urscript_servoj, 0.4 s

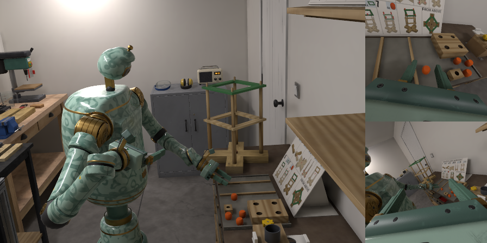R joints -13 48 58 119 -71 103 -62, 285 -362 488, 36 93 -7, 90 -37 -23, 110. L joints 15 39 -48 109 -1 -50 -108, 492 180 100, 85 -18 -50, -22 -98 -1, 46. Torso joints 413. Base. Camera 625 -1446 911, -19 94 -30, 98 18 -7
servoj([-0.2209, 0.8405, 1.0153, 2.0836, -1.2391, 1.7972, -1.0904]) # right
rq_move(0) # right
servoj([0.2639, 0.6795, -0.8314, 1.8952, -0.0231, -0.8727, -1.8880]) # left
rq_move(149) # left
set_torso([0.413])
set_base([0.000, 0.000, 0.0000])

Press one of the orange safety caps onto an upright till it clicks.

servoj([-0.2210, 0.8401, 1.0154, 2.0831, -1.2389, 1.7978, -1.0913]) # right
servoj([0.2564, 0.6577, -0.8558, 1.8463, -0.0773, -0.8073, -1.8895]) # left
